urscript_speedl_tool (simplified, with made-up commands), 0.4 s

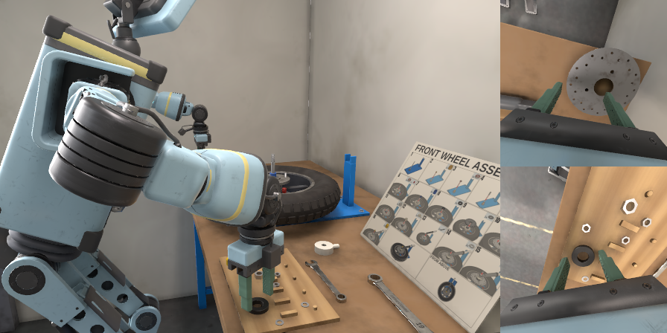R 7 414 616, 0 100 0, 65 0 76, 54. L -226 364 1585, -3 100 5, -25 -6 97, 78. Base. Camera 449, 0 25 97, 100 2 0

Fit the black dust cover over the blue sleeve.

right: speedl(in_tool([0.000, 0.000, 0.026, 0.00, 0.00, 0.00]), a=5)
right: rq_move(129)
left: speedl(in_tool([0.000, 0.000, 0.000, 0.00, 0.00, 0.00]), a=5)
left: rq_move(75)
set_base([0.000, 0.000, 0.000])
